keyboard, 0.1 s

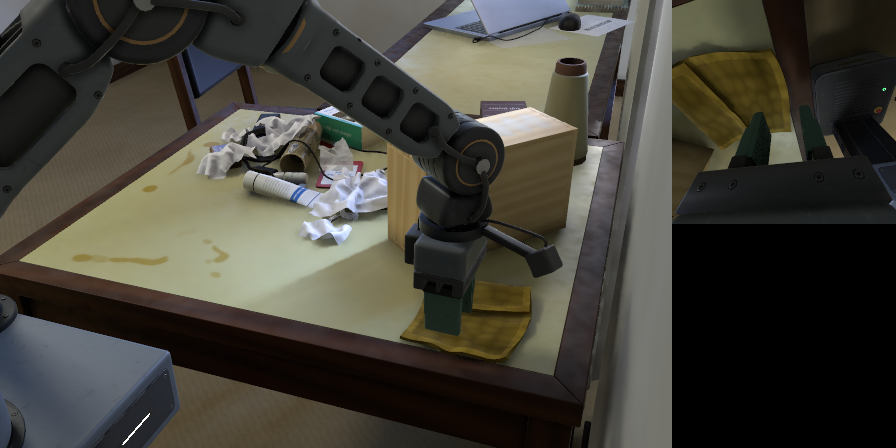R 104 471 650, -1 100 -2, -42 -2 -91, 36. Camera 1256, -2 48 88, 100 4 0

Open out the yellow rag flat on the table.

> d1 f11 s1
